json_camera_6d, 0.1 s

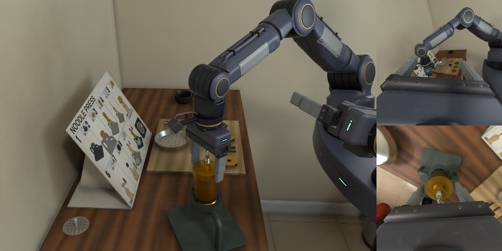R 45 103 874, 0 87 49, -59 -39 70, 80. L 233 -37 615, -39 -39 83, 88 9 46, 110. Base. Camera 731, 0 -87 -50
{"right": {"position": [0.045, 0.103, 0.874], "rotation": [-0.805, 0.292, -0.517, -0.594, -0.395, 0.701], "gripper": 0.080}, "left": {"position": [0.233, -0.037, 0.615], "rotation": [0.258, -0.914, -0.312, 0.884, 0.094, 0.458], "gripper": 0.110}, "base": [0.000, 0.000, 0.000]}

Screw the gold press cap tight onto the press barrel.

{"right": {"position": [0.045, 0.103, 0.873], "rotation": [-0.802, 0.295, -0.519, -0.597, -0.394, 0.699], "gripper": 0.061}, "left": {"position": [0.233, -0.037, 0.615], "rotation": [0.258, -0.914, -0.312, 0.884, 0.094, 0.457], "gripper": 0.110}, "base": [0.000, 0.000, 0.000]}
